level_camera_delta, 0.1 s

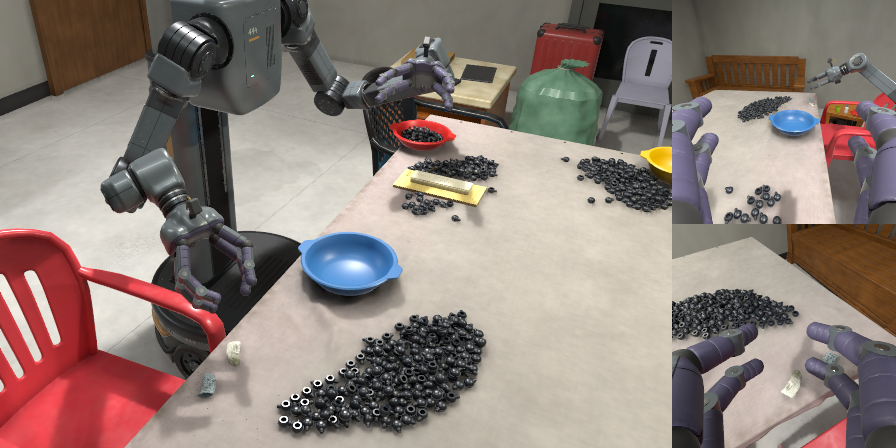R -175 699 871, 56 53 -64, -78 7 -62, 52, tips 22 -37 176, 22 34 176, -22 34 176, -22 -34 176. L 207 566 1497, -28 7 -96, -96 2 28, 151, tips 22 88 176, 22 -88 176, -22 -88 176, -22 88 176. Camera 846, 1 54 84, 100 -2 0

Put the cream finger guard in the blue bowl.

R497545488499509509489t500502500i500501500m500501500r500499500 L500500500
